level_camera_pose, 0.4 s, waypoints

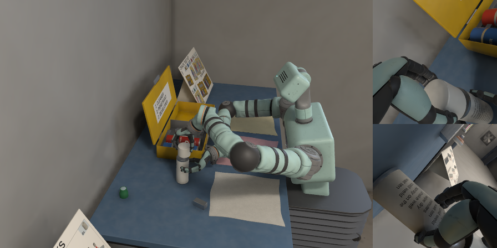R 6 858 1177, -99 10 5, -4 1 -100, 45, tips 13 12 104, 17 70 105, 4 70 106. L 3 772 1176, 0 100 0, 90 0 -44, 45, tips 13 -6 105, 18 -63 105, 4 -64 106. Base. Camera 946, 1 49 87, 100 -2 0
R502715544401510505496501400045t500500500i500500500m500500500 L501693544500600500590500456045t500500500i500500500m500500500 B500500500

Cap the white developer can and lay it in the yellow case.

R502715544401510505495501400031t504533490i500478496m500488497 L500694545498600499590501456029t501485499i499510498m500505499
